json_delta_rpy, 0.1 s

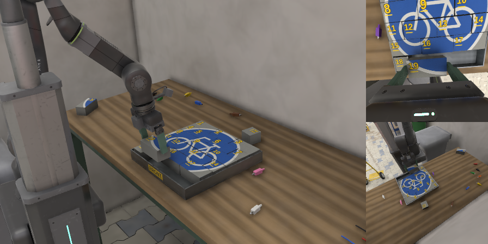R -69 -336 948, 1 -14 -99, -100 -9 0, 98. Camera -1097 134 1555, 79 -44 -43, -52 -85 -7

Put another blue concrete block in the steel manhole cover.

{"arm": {"position": {"x": -1.6, "y": 0.3, "z": -1.9}, "grip": 0.80}}
